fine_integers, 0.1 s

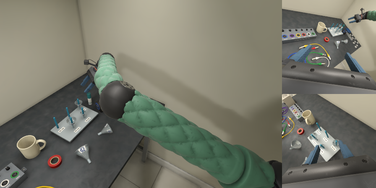R 960 -529 212, 45 54 -71, 77 -64 1, 61. L 774 119 289, 42 -75 -52, -74 -61 29, 110. Camera 431 100 837, 21 -74 -64, -94 -34 8
95963,-52917,21161,-23960,-11235,-9850,6114,77374,11871,28931,21470,-8030,9912,11000

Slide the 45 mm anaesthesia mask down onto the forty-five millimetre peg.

91936,-54073,22727,-23544,-11132,-10245,6114,77368,11866,28934,21476,-8034,9918,11000
